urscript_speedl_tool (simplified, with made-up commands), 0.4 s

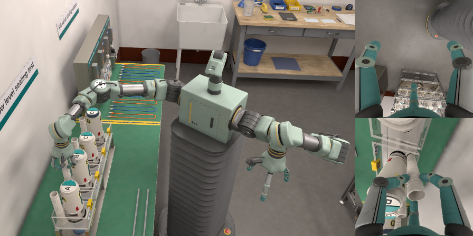R -470 1116 1005, -12 99 8, -96 -13 26, 25, tips 0 -19 144, 18 12 145, -19 11 145. L 376 921 779, 0 100 0, -64 0 77, 142, tips 0 82 147, 71 -41 147, -71 -41 147. Base. Camera 1447, 3 63 78, 100 -5 0

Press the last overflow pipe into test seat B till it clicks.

right: speedl(in_tool([0.007, -0.011, 0.029, 0.00, 0.00, 0.00]), a=5)
right: rq_move(184)
right: set_thumb([0.000, 0.000, 0.000])
right: set_index([0.000, 0.000, 0.000])
right: set_middle([0.000, 0.000, 0.000])
left: speedl(in_tool([0.000, 0.000, 0.000, 0.00, 0.00, 0.00]), a=5)
left: rq_move(0)
left: set_thumb([0.000, 0.000, 0.000])
left: set_index([0.000, 0.000, 0.000])
left: set_middle([0.000, 0.000, 0.000])
set_base([0.000, 0.000, 0.000])
